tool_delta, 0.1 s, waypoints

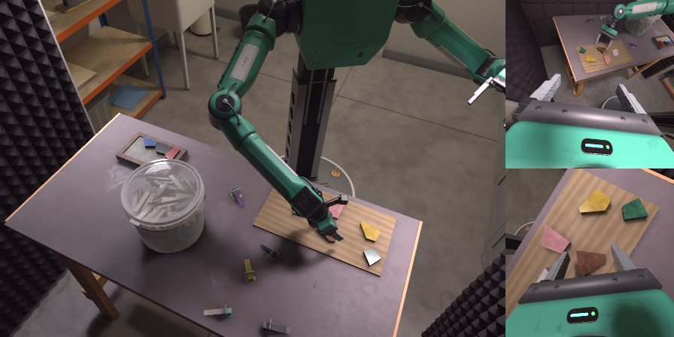R 265 1083 690, 54 83 15, 26 0 -96, 82. L 699 763 878, -65 62 -44, -59 -5 80, 110. Base. Camera 1149, 0 76 65, 100 0 0

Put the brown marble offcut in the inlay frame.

R483500525500500501500 L500500501500500500500 B500500500
